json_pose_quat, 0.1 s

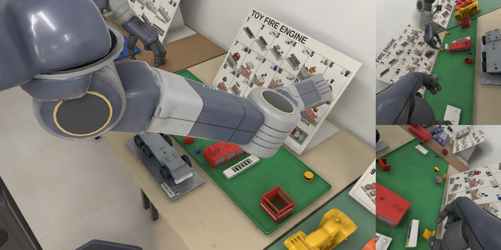R 614 -104 58, -1 0 -100, 15 99 0, 16, tips 15 25 124, 16 68 125, 6 43 74, -10 40 66, -21 39 59. L 419 241 175, 0 0 -100, -63 78 0, 62, tips 15 -8 124, 24 -85 125, 6 -85 125, -10 -40 66, -22 -39 59. Base. Camera -5 -564 748, 43 59 -68, 81 -58 1
{"right": {"position": [0.614, -0.104, 0.058], "rotation": [0.004, -0.077, -0.997, -0.002], "gripper": 0.016, "thumb": [0.015, 0.025, 0.124], "index": [0.016, 0.068, 0.125], "middle": [0.006, 0.043, 0.074], "ring": [-0.010, 0.040, 0.066], "little": [-0.021, 0.039, 0.059]}, "left": {"position": [0.419, 0.241, 0.175], "rotation": [0.001, 0.333, -0.943, 0.002], "gripper": 0.062, "thumb": [0.015, -0.008, 0.124], "index": [0.024, -0.085, 0.125], "middle": [0.006, -0.085, 0.125], "ring": [-0.010, -0.040, 0.066], "little": [-0.022, -0.039, 0.059]}, "base": [0.000, 0.000, 0.000]}

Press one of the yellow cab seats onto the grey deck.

{"right": {"position": [0.615, -0.104, 0.056], "rotation": [0.001, -0.078, -0.997, -0.002], "gripper": 0.013, "thumb": [0.015, 0.027, 0.123], "index": [0.016, 0.064, 0.124], "little": [-0.021, 0.040, 0.059]}, "left": {"position": [0.432, 0.277, 0.187], "rotation": [0.004, 0.271, -0.963, -0.001], "index": [0.024, -0.085, 0.126], "little": [-0.021, -0.040, 0.059]}}
